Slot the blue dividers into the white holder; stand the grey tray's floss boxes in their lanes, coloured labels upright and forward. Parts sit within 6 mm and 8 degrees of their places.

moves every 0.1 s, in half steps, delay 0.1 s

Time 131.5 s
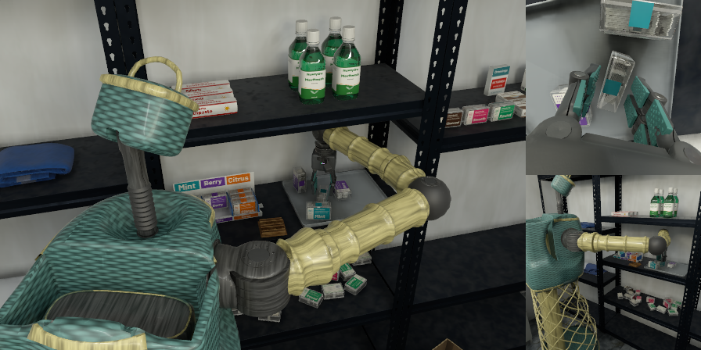C532 R548745623500600500403500524048e602686516

hold
hold
R499498498500500500480
hold
hold
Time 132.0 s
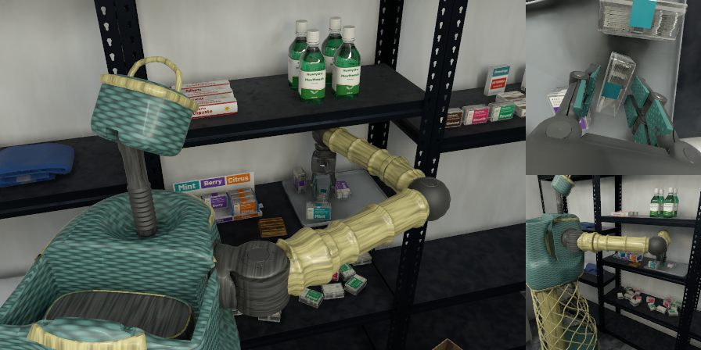C532 R548747623500600500403500523043e602686516

hold
R498500501
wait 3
R499488498
R495478498501502502500
R475468496507508505500
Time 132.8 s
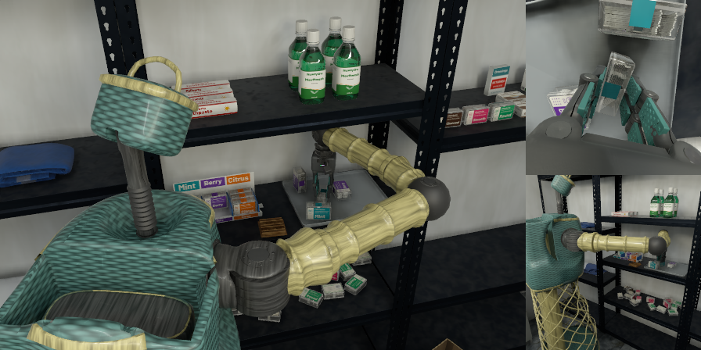C532 R548746623500600500403500523032e602686516

R452464492517514509500e513502481
R427464488526520518500e518508471
R405470482531528526500e522510465
R392474480531532531500
R386474481529532532500
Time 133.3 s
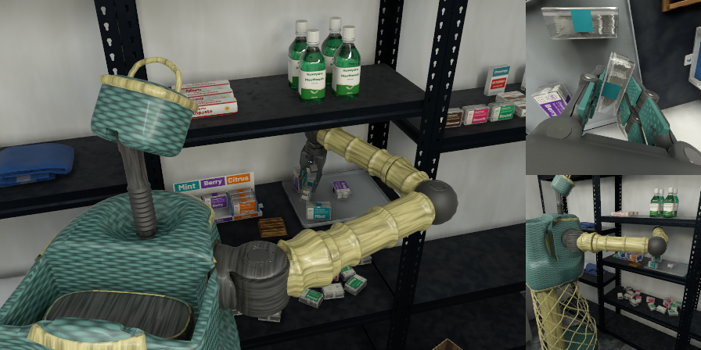C532 R533737621489598519409483538032e606686511

R384470481527532531500
R382470477522530531500
R382474477517528530500
R382478477512528525500
R380486478505528518500
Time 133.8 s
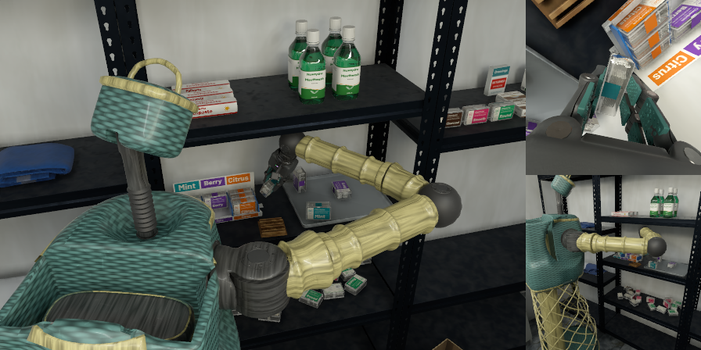C532 R501730615473585546433450554032e606686510

R380496478500526512500
R380504478495526507500
R382506477491526505500
R383508476488526502500
R383510476487526501500
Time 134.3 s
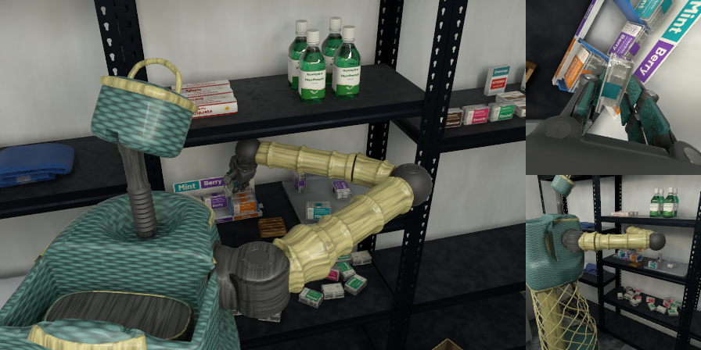C532 R468729609477583552455444569032e591682531

R384508478484526500500
R389510478481524499500
R405512482483520498500
R424512488486516499500
R449510492489512501500
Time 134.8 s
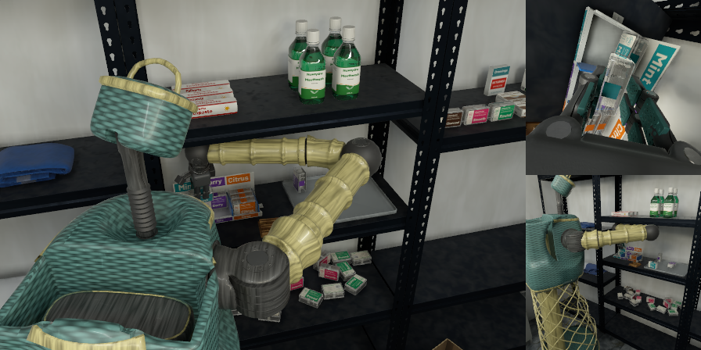C532 R438732604489590542473457586032e562675555

R503498496498500501500
hold
hold
R497500502
hold
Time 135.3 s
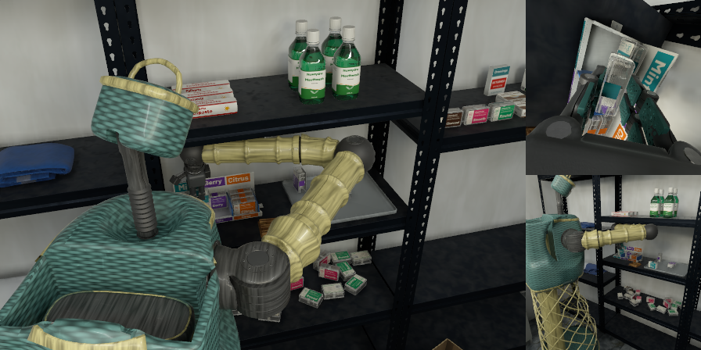C532 R436733603489591541473458587032e560675556

R499498498e498508501
Re503524501
Re501532502
Re503528501
hold
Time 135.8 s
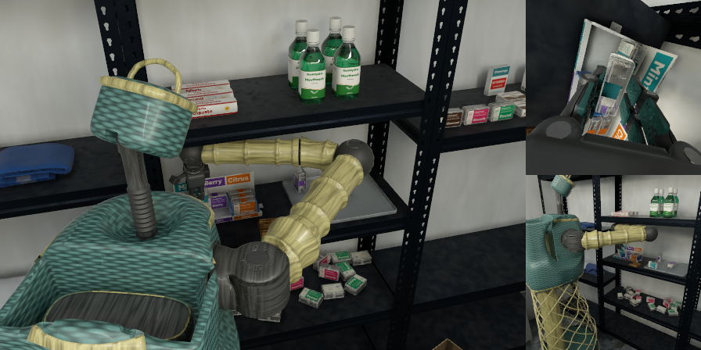C532 R436732603489591541473458587032e560679557

R500500500
hold
hold
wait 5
R497498499
Re487658501
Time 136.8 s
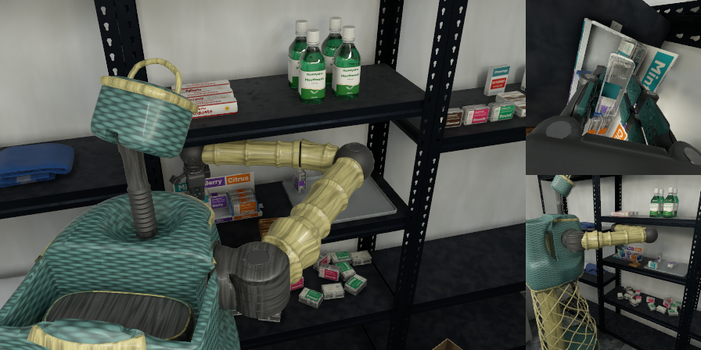C532 R437733603489591541473458587032e560681556

Re485672502
R505506502
hold
hold
hold
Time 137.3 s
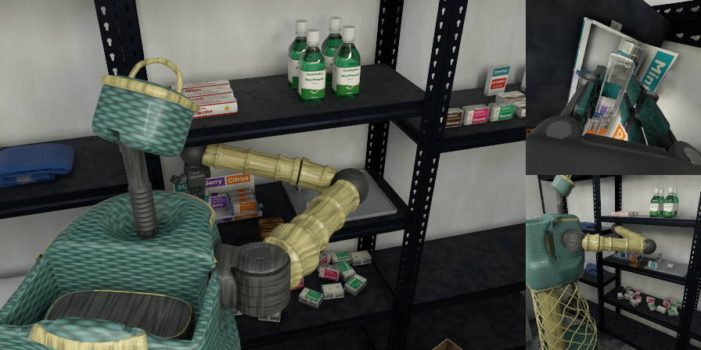C532 R437733604489591541473458587032e559702557

hold
R501490502
R497480499
R479490500497504502500e481506511
R466510501494508506500
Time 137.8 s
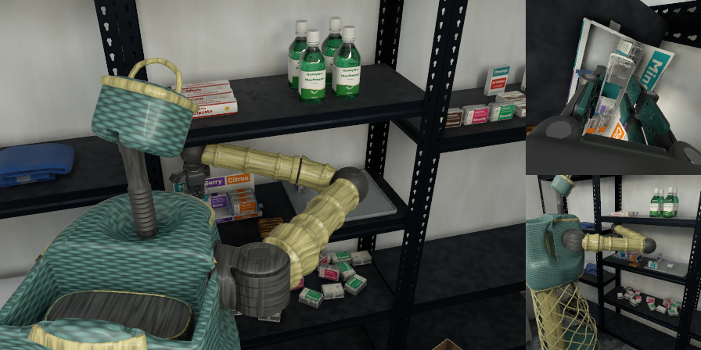C532 R436731603489591541473458587032e558701557

R471522502494508501500
R482518496496506497500
R493510495
hold
hold
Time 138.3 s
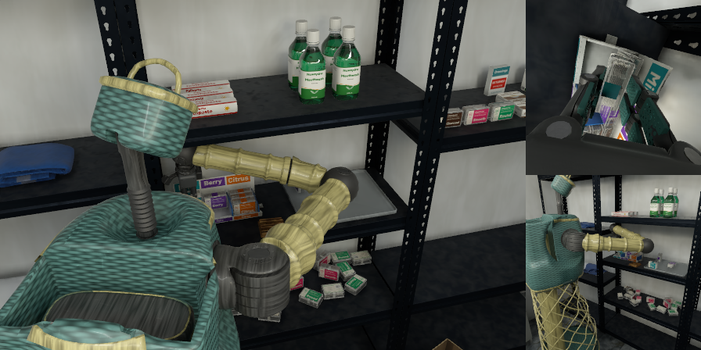C532 R430734603491592538479461590032e552703560

hold
R498502497496500500500
R499504494493498499500
R498512497494498497500
R498518501492500498500e492512502
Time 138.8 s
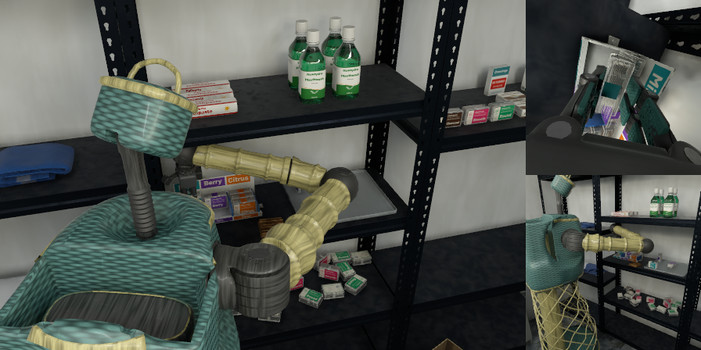C532 R430735603491593535478464591032e552703560

R497524504492500498500e494518501
R498528505492500498500e494514501
R498526505492500498500e494512501
R497520506e494510501
R498516508e496508500
